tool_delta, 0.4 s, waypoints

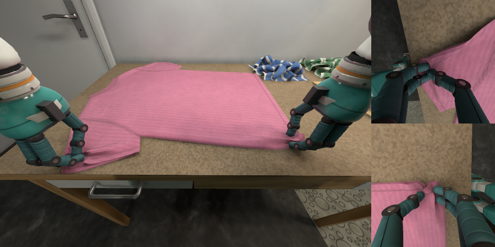R 269 231 192, 1 100 1, -14 1 -99, 20, tips 0 -26 146, 12 9 147, -12 13 147. L -239 233 158, 0 100 1, 15 -1 99, 0, tips 0 -2 139, 12 -15 144, -12 -10 144. Base. Head 0 43. Camera 1049, 0 68 73, 100 0 0

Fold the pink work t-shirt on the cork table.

R501500503500500501495t500501500i500492499m500499500 L500500504500500500500t500481488i500518493m500520490 B500500500
